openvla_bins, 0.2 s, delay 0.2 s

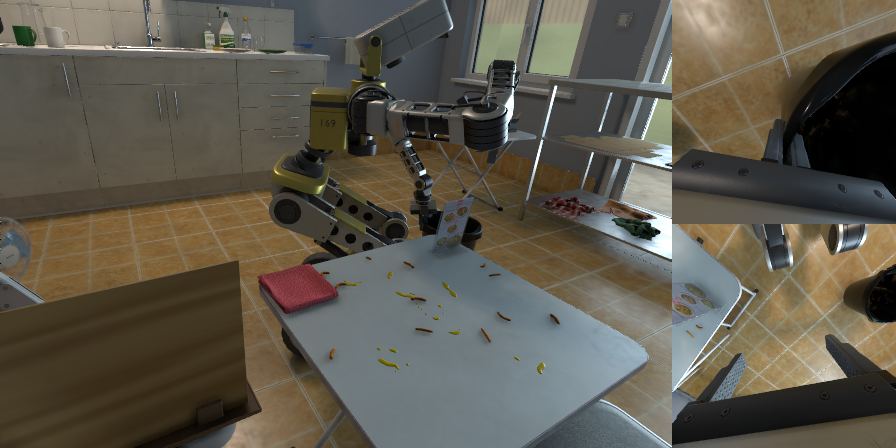R 414 -196 1121, -4 91 41, 7 -41 91, 110. L 384 16 1788, 8 91 40, 99 -4 -11, 6. Base. Camera 1012, 4 -91 -41

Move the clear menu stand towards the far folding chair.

128 128 128 128 128 128 255 128 128 128 128 128 128 1 136 128 125
